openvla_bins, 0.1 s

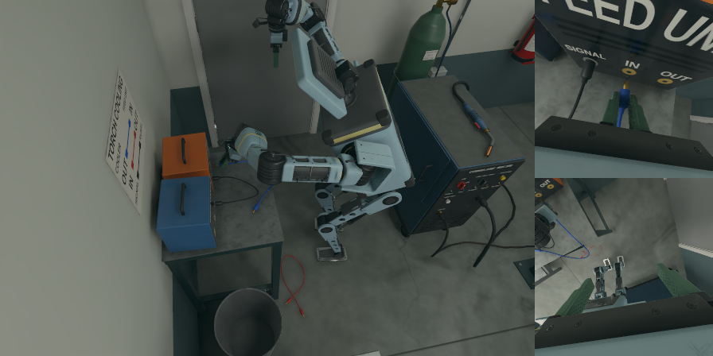R 37 -522 1404, 0 60 80, 3 -80 60, 110. L -206 -67 1510, -55 60 58, -22 -78 59, 17. Base. Camera 2049, -1 -60 -80

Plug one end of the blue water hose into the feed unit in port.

128 128 128 128 128 128 255 128 128 128 128 128 128 0 128 128 128
